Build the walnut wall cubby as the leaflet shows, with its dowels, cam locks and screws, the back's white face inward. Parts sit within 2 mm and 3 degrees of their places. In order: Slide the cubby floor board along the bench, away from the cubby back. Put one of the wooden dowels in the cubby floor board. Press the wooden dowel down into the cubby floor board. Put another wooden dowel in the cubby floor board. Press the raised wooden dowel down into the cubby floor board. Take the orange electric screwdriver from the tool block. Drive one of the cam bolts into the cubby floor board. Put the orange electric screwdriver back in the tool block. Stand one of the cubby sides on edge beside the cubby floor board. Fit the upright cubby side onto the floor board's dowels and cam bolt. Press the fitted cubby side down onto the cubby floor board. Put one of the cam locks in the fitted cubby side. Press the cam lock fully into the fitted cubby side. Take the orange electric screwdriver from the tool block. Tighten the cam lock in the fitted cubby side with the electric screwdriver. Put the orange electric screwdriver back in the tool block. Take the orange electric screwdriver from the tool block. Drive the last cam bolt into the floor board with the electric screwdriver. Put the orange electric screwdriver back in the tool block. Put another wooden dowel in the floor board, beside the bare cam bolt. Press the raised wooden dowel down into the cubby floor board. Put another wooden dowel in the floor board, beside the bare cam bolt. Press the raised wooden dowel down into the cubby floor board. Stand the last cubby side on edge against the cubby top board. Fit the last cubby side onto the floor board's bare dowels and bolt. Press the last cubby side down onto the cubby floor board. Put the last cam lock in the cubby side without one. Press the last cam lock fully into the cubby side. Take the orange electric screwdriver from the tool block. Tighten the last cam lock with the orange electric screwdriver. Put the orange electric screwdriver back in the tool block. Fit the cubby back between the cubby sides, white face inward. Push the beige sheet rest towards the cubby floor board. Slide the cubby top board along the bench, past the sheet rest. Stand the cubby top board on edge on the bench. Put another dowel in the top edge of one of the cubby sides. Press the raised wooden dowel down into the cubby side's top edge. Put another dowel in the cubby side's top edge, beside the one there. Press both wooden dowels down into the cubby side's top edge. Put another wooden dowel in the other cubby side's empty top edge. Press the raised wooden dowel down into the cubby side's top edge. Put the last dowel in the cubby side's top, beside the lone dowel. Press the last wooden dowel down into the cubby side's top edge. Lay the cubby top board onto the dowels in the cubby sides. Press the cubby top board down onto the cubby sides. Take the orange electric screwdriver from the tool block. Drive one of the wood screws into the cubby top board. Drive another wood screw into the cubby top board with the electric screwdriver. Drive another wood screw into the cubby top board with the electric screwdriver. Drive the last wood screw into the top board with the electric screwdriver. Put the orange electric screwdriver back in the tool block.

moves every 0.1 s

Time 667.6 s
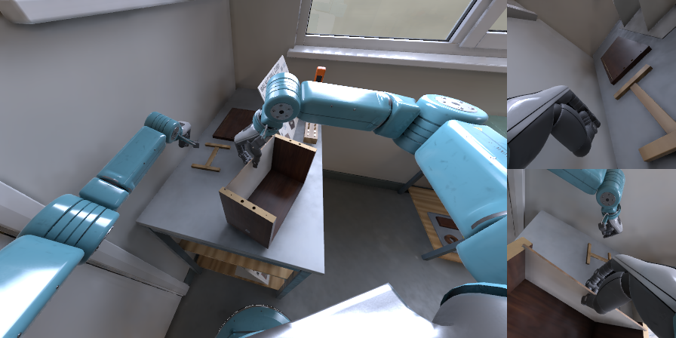C548 R498590338514598489424518562000t513536624i521546621m506549619e582545318 L432609382479596519498519402000t521456580i518453624m506456574e426569279 E484548

hold
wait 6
R500502500t502514495i499492495m499496497
R500501500t500499500i500499500m500499500
R500500500i499501500m500501500
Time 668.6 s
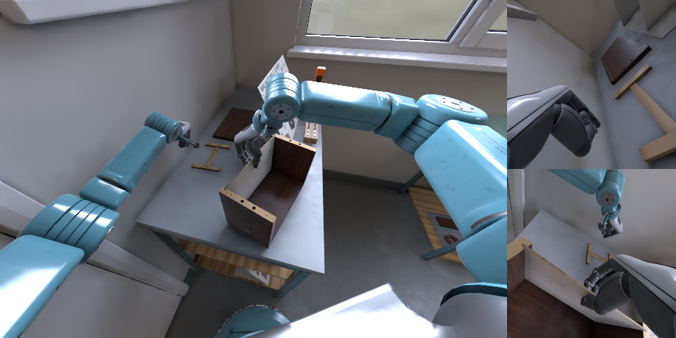C548 R498590338515598489424518562000t513533624i523546621m506549619e582545317 L432609382479596518498518402000t521456580i518453624m506456574e426569279 E484548

Rt500499500i498502501m501502501
Rt500499499i500503500m501503500
Rt500498499i500503500m501503500
Rt501492500i500514502m500512503
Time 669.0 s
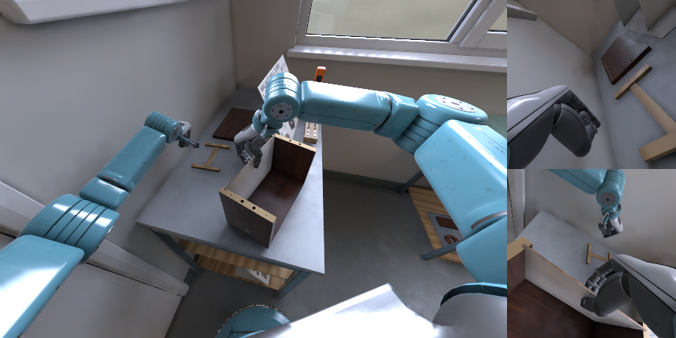C548 R498590338515598489424518562005t513531623i522550622m507552620e582545317 L432609382479596518498519402000t521456580i518453624m506456574e426569279 E484548

Rt501492500i500517503m500515504
Rt502494501i500515503m499513504
Ri499508502m498507503
R500499500i499504501m498504502 L502500500
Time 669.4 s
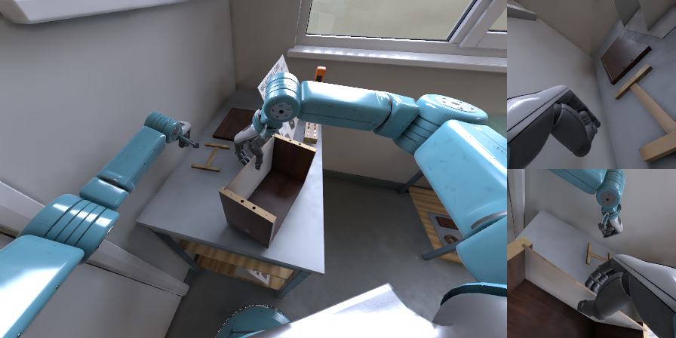C548 R498590338515598489424518562028t515524624i521567625m505567625e582545317 L432609382479596518498519402000t521456580i518453624m506456574e426569279 E484548

R500492500 L510498501499500497500
R500483500 L521495502497500493500
R500472499i500501500m499501500e500483501 L534492502496500488500e514488509
R501466498501501501500 L543491501495500485500e514484509
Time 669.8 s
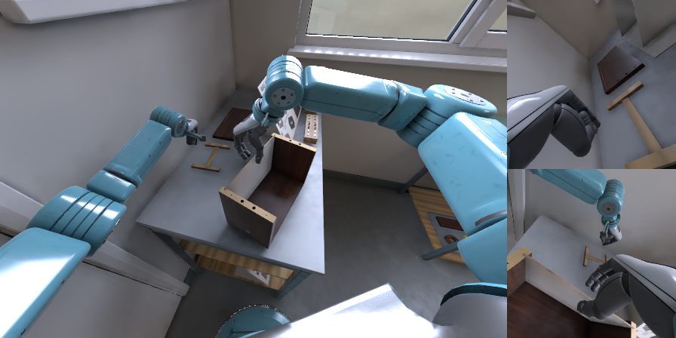C548 R498582338514598489424518562030t515524625i521569625m504569625e582541318 L443607383491599514500514401000t521456580i518453624m506456574e430566281 E484548

R505463495502506502500 L546491497495500483500e509485507
R509466490504511504500 L545492493495501482500e503490504
R511478487505513505500 L540494487495502481500e496501499
R512492487506514505500 L537496483496504481500
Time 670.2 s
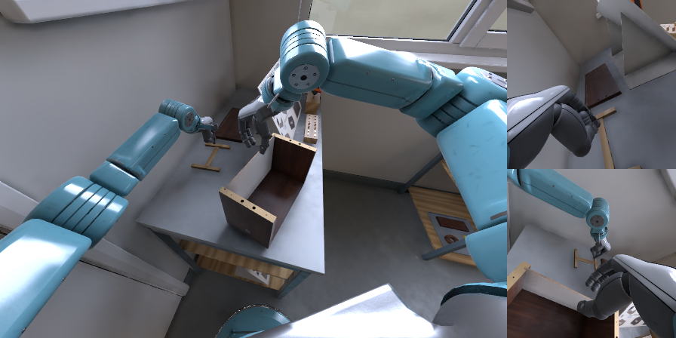C548 R502570334507600494434509574030t515524625i521569625m504569625e586535316 L462604379517598507501507400000t521456580i518453624m506456574e431563283 E484548

R511498488505514505500 L533499480497504481500
R510499489505512504500 L531500478497504480500
R507499491503509503500 L528501475498505480500
R505500494502506502500 L526501471500505481500
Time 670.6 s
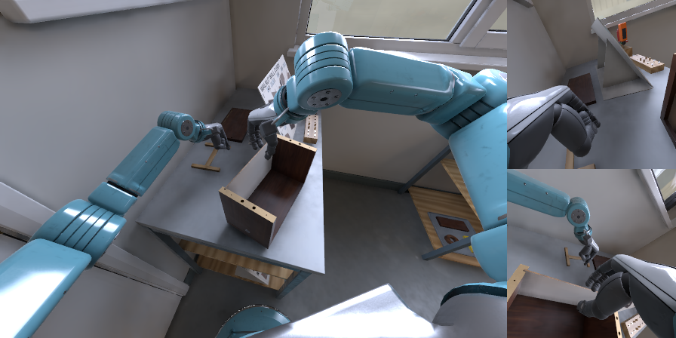C548 R505570330501600499446501584030t515524625i521569625m504569625e591535314 L476603369544590503496505400000t521456580i518453624m506456574e428572278 E484548

R502500497501503501500 L518503463503504482500
L510503459506504484500
L503503471505503490500
R500500500500500500500 L501501489
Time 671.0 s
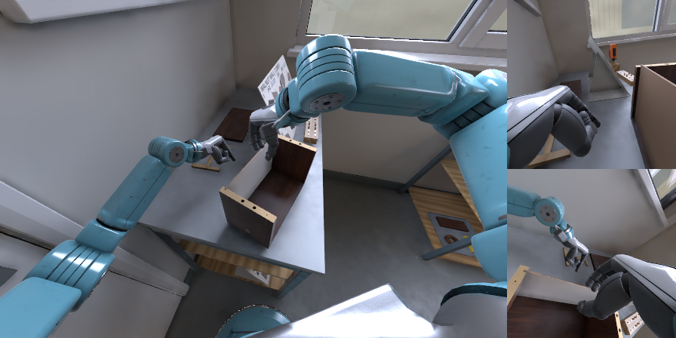C548 R506570329500600500448500585030t515524625i521569625m504569625e591535314 L481604356559580506494513401000t521456580i518453624m506456574e420587266 E484548

hold
hold
L499500500
hold
hold
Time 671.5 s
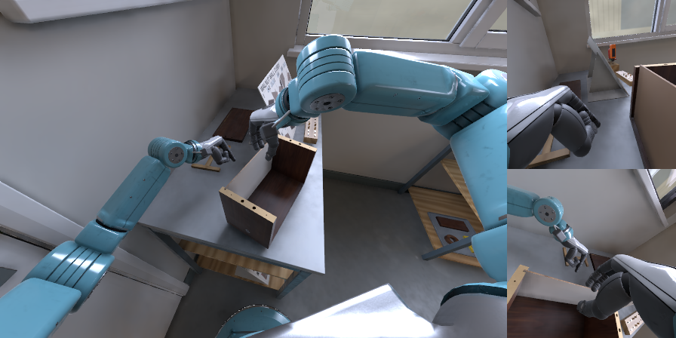C548 R506570329500600500448500585030t515524625i521569625m504569625e591535314 L481604356559580506493512401000t521456580i518453624m506456574e420587265 E484548

hold
L500500500
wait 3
L500500500500500499500
L500502497
L500504492500501497500
L500507487501503495500
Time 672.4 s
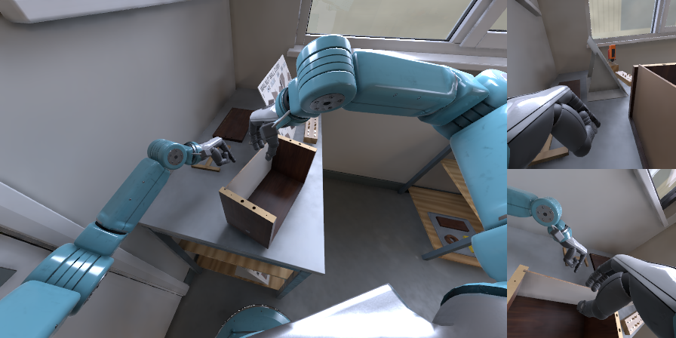C548 R506570329500600500448500585030t515524625i521569625m504569625e591535314 L481604354561579506493513401000t521456580i518453624m506456574e419588264 E484548

L498509482502504493500e497517481
L496510477503503492500e499523474
L494511473503503491500e498526467
L491512469504502490500e497526462
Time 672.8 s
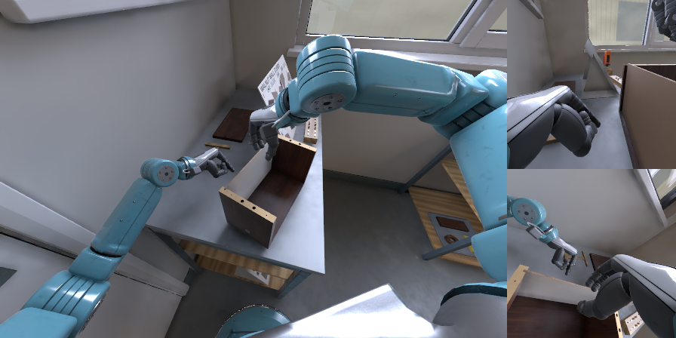C548 R506570329500600500448500585030t515524625i521569625m504569625e591535314 L480608347568573506490517402000t521456580i518453624m506456574e418597253 E484548

L487511466506501490500e498525455
L483510462507500491500e498523450
L480509460508499493500e499520447
L477509459508498494500e499516444
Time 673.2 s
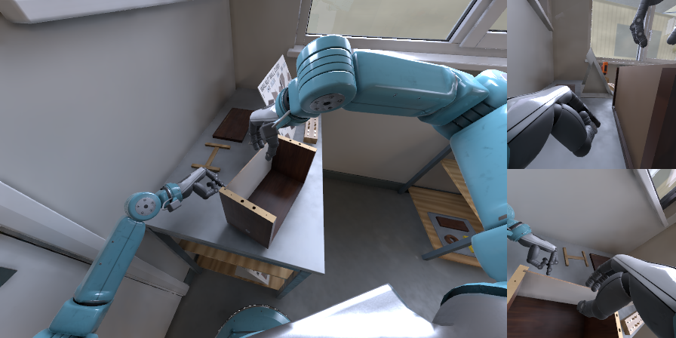C548 R506570329500600500448500585030t515524625i521569625m504569625e591535314 L474612330578561513493528404000t521456580i518453624m506456574e417607233 E484548

L476506458509497496500e499511443
L476504458509496498500e499507444
L476502459508496500500e499502446
L478500461507496501500e500498450
